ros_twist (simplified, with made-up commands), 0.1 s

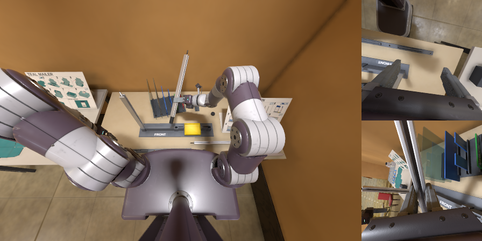R 472 24 1047, 34 83 -45, 36 -55 -75, 22. L 204 394 1050, -4 -1 -100, -2 100 -1, 94. Base. Head 0 62. Camera 6 1 1655, 47 0 -88, 0 -100 0

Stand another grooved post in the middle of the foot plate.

right_twist: {linear: {x: -0.030, y: 0.002, z: -0.041}, angular: {x: 0.02, y: -0.58, z: 0.40}}
right_gripper: {position: 0.000}
left_twist: {linear: {x: 0.000, y: 0.000, z: 0.000}, angular: {x: 0.00, y: 0.00, z: 0.00}}
left_gripper: {position: 0.094}
cmd_vel: {linear: {x: 0.000, y: 0.000}, angular: {z: 0.00}}
head: {pan: 0.00, tilt: 0.00}
